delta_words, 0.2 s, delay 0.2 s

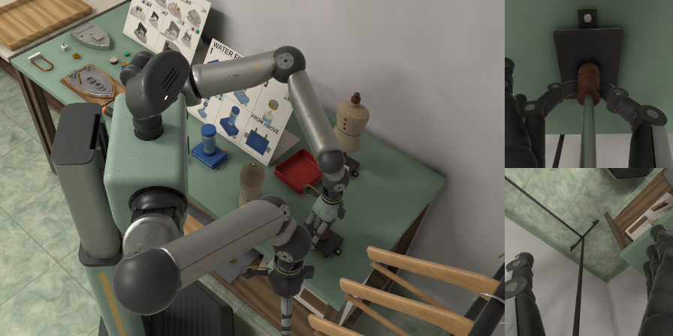R 108 1078 567, -1 100 1, -8 -1 100, 126, tips 0 -75 145, 23 74 147, 0 74 147, -23 74 147. L 271 1311 935, 0 100 -1, 73 0 68, 19, tips 0 19 144, 23 -85 142, 0 -17 146, -23 -82 143. Base. Camera 1381, 3 74 67, 100 -4 0

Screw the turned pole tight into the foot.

R right 0i500500500 L away 1 cw 53 close 15t500474487i500504502m500539477r500503501 B500500500
